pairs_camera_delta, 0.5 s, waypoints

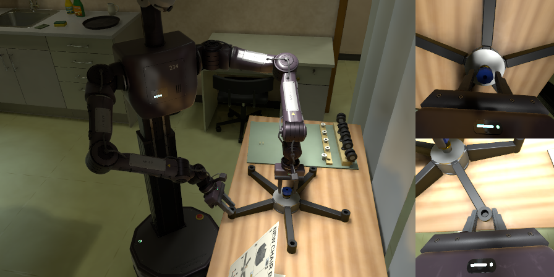R 91 276 1480, 66 68 32, -20 57 -80, 33. L 319 207 1500, 4 82 58, -99 -2 10, 47. Base. Camera 1127, -4 -82 -58

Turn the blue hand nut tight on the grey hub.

R: position x=+0 y=+0 z=+0 rotation rx=-0.1 ry=+0.0 rz=-0.1 grip=-3 | L: position x=+0 y=+0 z=+1 rotation rx=-2.2 ry=-48.5 rz=-34.3 | base forward=+0 left=+0 turn_left=+0.0
